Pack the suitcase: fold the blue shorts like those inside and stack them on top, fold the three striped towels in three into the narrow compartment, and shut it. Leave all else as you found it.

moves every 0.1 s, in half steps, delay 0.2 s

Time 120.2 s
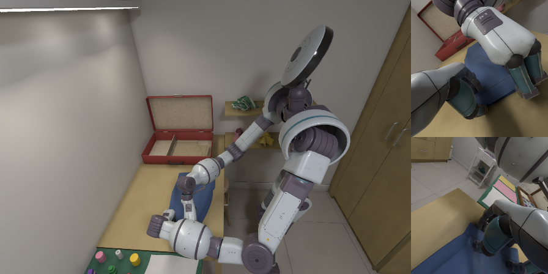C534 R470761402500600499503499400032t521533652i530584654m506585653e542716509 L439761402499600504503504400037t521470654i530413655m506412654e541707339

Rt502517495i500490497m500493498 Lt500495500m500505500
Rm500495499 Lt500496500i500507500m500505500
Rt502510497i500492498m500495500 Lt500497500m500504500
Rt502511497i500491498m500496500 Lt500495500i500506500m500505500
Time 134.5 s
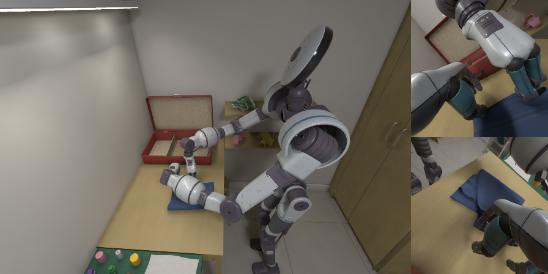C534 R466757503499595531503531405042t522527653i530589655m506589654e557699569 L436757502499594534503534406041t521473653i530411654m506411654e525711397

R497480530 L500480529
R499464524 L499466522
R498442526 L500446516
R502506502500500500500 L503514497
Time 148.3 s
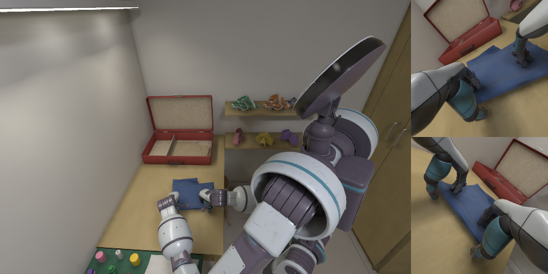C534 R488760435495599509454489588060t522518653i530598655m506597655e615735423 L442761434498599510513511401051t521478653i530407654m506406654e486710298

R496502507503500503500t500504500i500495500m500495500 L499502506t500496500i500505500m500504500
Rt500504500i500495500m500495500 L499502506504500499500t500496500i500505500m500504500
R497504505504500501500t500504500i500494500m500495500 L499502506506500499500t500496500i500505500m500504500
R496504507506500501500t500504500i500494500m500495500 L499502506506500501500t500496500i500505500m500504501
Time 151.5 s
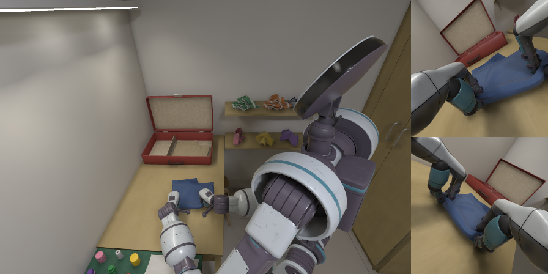C534 R485760440485595527456469584004t522540654i530563655m505565655e618734426 L442760439496595531512531406004t520459653i528435655m506435654e490712294

R501466506 L497464505m501511495
R500454508 L498452508i501521491e495498505
R500446508 L502446511
R502444511 L501444513
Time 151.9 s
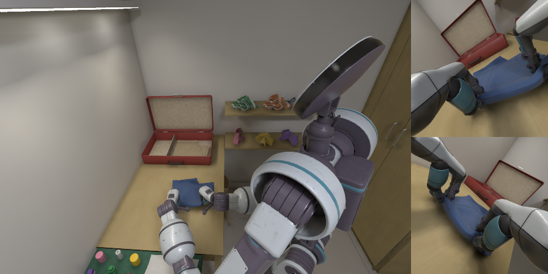C534 R485754441485595527456469584004t522540654i530563655m505565655e617734428 L441755440495595531512531406003t521460653i535438655m506435655e489712294

R501444515e485494513 L501442515
R502446517e484494517 L502446517t504470489
R502452519e486496515 L502454517
R502462517e489496512 L502462517
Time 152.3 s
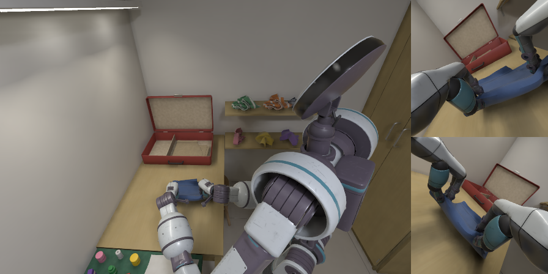C534 R485742444485595527456469584004t522540654i530563655m505565655e614733430 L442742443495595531512531406003t520460653i532437655m506436655e487711296

R501470515e490496510 L501470513
R502480509e494496507 L502478511
R502494502
hold
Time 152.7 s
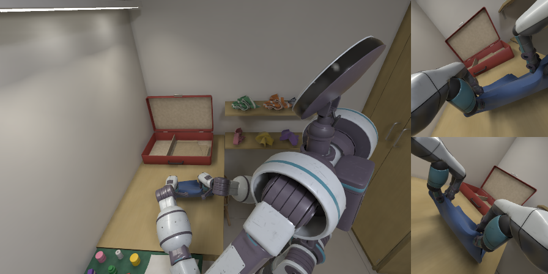C534 R486733447486595527455470584004t522540654i530563655m505565655e611732433 L442734446496595530512531406003t520460653i532437655m506436655e484710300

L500502498
R502500500
hold
L500500500
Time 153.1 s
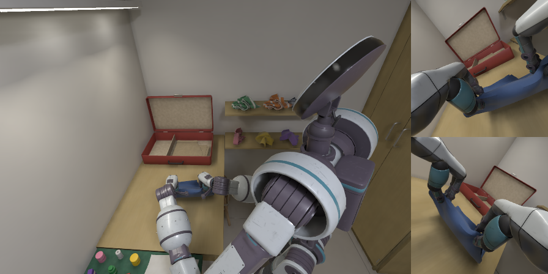C534 R486733448486595527455469584004t522540654i530563655m505565655e611732433 L442733446496595531512531406003t520460653i532437655m506436655e484710301

hold
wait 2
R501488506500502500500 L500490508
R501474513500504500500 L500476518500502500500
R500460520500504500500 L500462529500504500500
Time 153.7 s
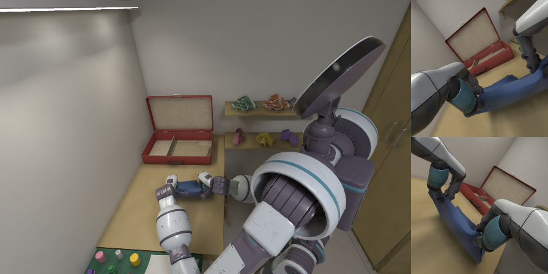C534 R486732448486595527456469584004t522540654i530563655m505565655e611732433 L442733447496595531512531406003t520460653i532437655m506436655e484710301

R498452526500504500500 L500454535498506500500
R500442529500506500500e467490517 L501444539500506500500
R501436531500508500500e463488520 L501438539500506500500
R499434531500508500500e461486518 L502438537500506500500
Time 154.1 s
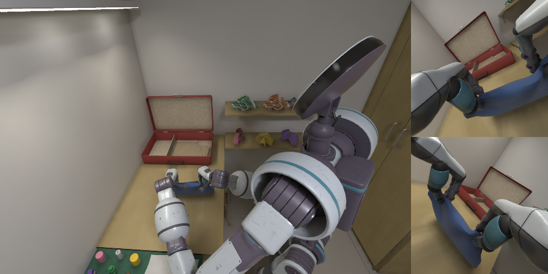C534 R486722454486595528459469586004t522540654i530563655m505565655e606730436 L442722455497595531509531405003t520460653i532437655m506436655e478708309

R500434529500506498500e459484518 L500434537500506500500
R500432529500506498500e459482519 L498434534500506500500
R500434529e461482520 L498434534500506500500
R500432529500502500500e460480522 L499430533
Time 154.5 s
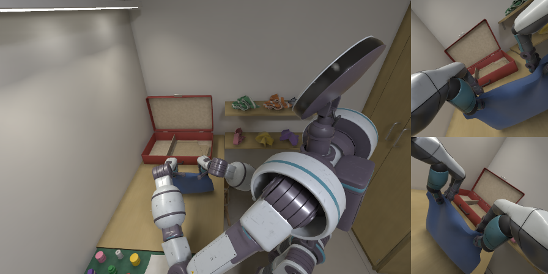C534 R486707460488595528463469588004t522540654i530563655m505564655e597727440 L442709463498595531504531405003t520460653i532437655m506436655e472704319

R500434527e462478524 L499432531
R500432527e459476526 L500432529
R499430524e457474525 L498430526
R499440522e462476522 L500438520
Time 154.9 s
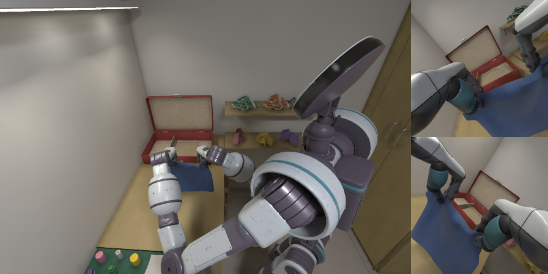C534 R486692466488595528464469588004t522540654i530563655m505564655e589722445 L442693470498595531503531405003t520460653i532437655m506436655e466700330

R498448518e467478519 L498444516
R499460514e474482515 L499456512
R500472508e483486511 L500470508
R501486504 L501486504
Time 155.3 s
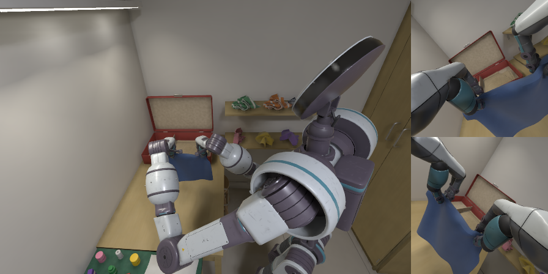C534 R485681471488595528464469588004t522540654i530563655m505564655e582718449 L442681474498595531503531405003t520460653i532437655m506436655e462695337

hold
L500500500
hold
hold
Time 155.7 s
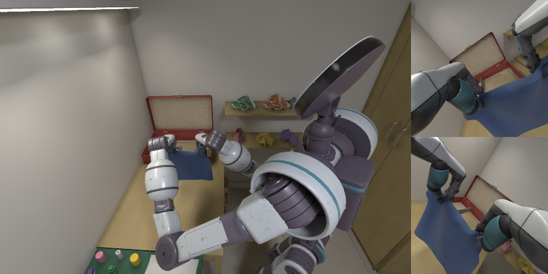C534 R485680471488595528464470588004t522540654i530563655m505564655e581717450 L442680474499595531503531405003t520460653i532437655m506436655e461694338

hold
hold
hold
hold
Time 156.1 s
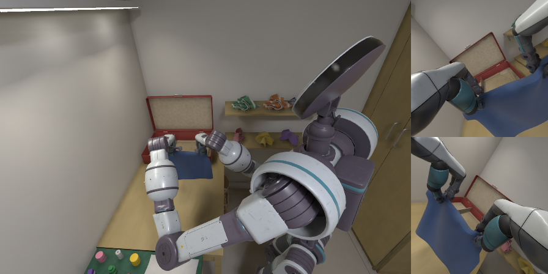C534 R485679471488595528464469588004t522540654i530563655m505564655e581717450 L442680474498595531503531405003t520460653i532437655m506436655e461694338

B504498500
B511493499
B520487499
B530481500
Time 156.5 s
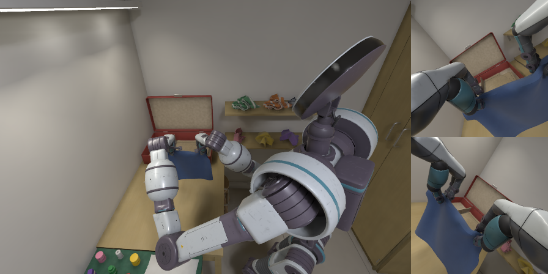C534 R485679472488595529464469588003t522540654i530563655m505564655e580717452 L442679475498595531503531405003t520460653i532437655m506436655e461694340

B539476500
B545472499
R497502503 B550469499
B553467499
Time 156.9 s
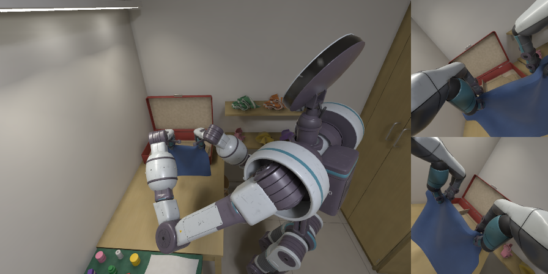C534 R482679492488595529464469588003t522540654i530563655m505564655e577717470 L438679495498595531503531405003t520460653i532437655m506436655e457694359

B555465499
B556465499
B555466500
B552467500
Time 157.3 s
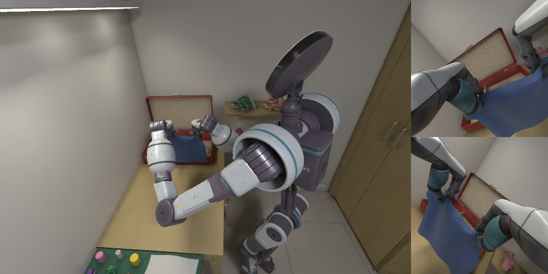C534 R476679520488595528465469588003t522540654i530563655m505564655e571717498 L433680523499595531502531405003t520460653i532437655m506436655e451694387

B548470499
B542474499
B534478499
B526483500
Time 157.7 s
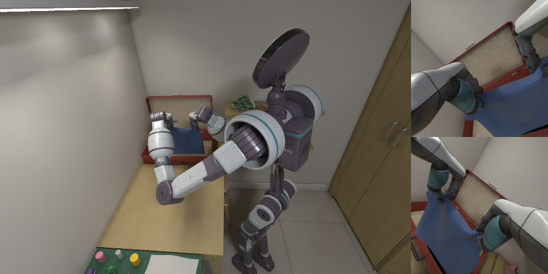C534 R471680545489595528465470588004t522540654i530563655m505564655e566717523 L428680549499595531502531405003t520460653i532437655m506436655e446694412

B518489500
B509495500
hold
hold
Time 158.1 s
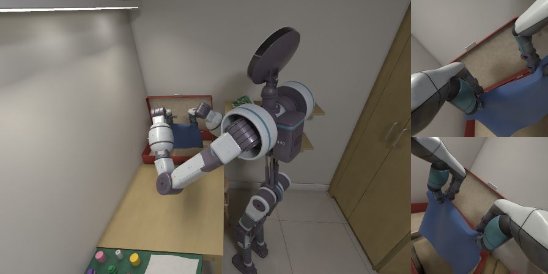C534 R469680555489595528465470589003t522540654i530563655m505564655e565717532 L426680559499595530502530405003t520460653i532437655m506436655e445694421

hold
hold
hold
hold
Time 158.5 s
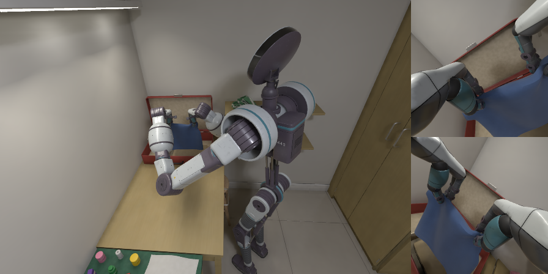C534 R469679554488595528465469588003t522540654i530563655m505564655e565717532 L426679557499595531502531405003t520460653i532437655m506436655e445694421

hold
hold
hold
hold
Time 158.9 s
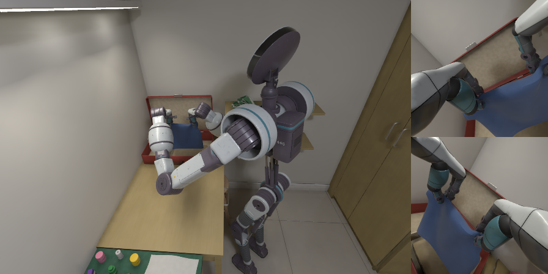C534 R469679555489595528465469588003t522540654i530563655m505564655e565717533 L426680558499595531502531405003t520460653i532437655m506436655e444694422

hold
hold
hold
hold
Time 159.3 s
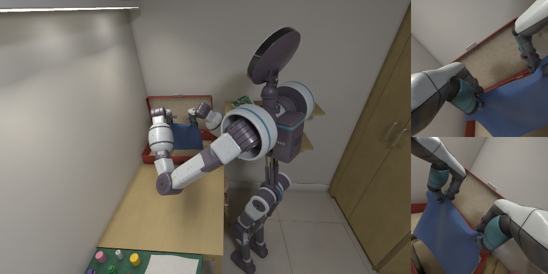C534 R469679555489595528465469588003t522540654i530563655m505564655e565717533 L426680558499595531502531405003t520460653i532437655m506436655e444694422

hold
hold
hold
hold
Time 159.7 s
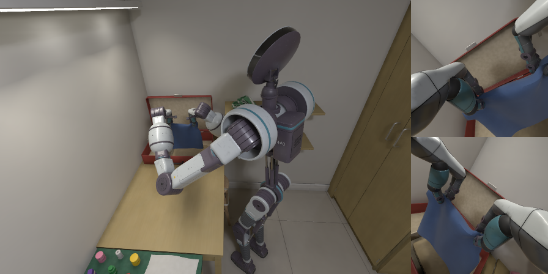C534 R469679554489595528465469588003t522540654i530563655m505564655e565717533 L426680558499595531502531405003t520460653i532437655m506436655e444694422

hold
hold
hold
hold
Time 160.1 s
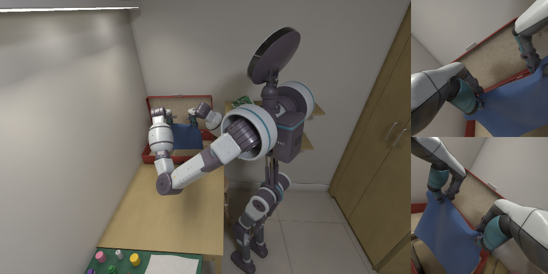C534 R469679554489595528465469588003t522540654i530563655m505564655e565717533 L426680558499595531502531405003t520460653i532437655m506436655e444694422

hold
hold
hold
hold
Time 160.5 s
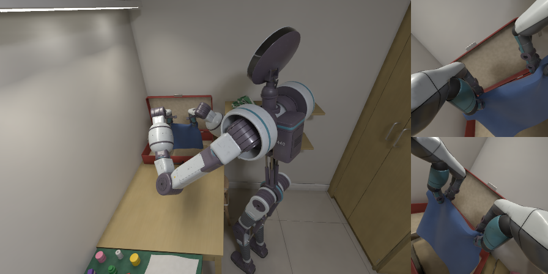C534 R469679555489595528465469588003t522540654i530563655m505564655e565717533 L426680558499595531502531405003t520460653i532437655m506436655e444694422

hold
hold
hold
hold
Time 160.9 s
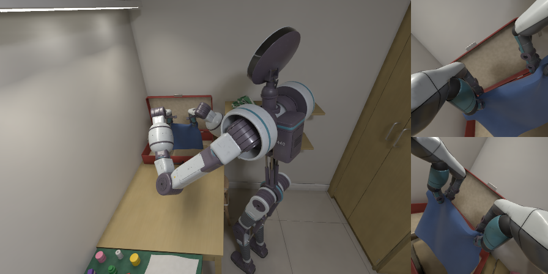C534 R469679554489595528465469588003t522540654i530563655m505564655e565717533 L426680558499595531502531405003t520460653i532437655m506436655e444694422

hold
hold
hold
hold
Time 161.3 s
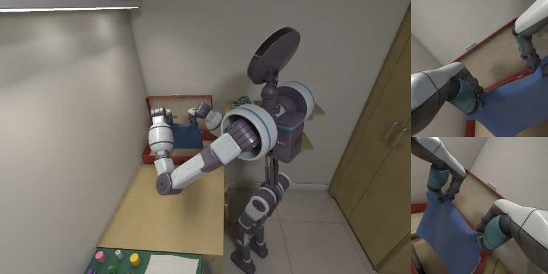C534 R469679554489595528465469588003t522540654i530563655m505564655e565717533 L426680558499595531502531405003t520460653i532437655m506436655e444694422

hold
hold
hold
hold
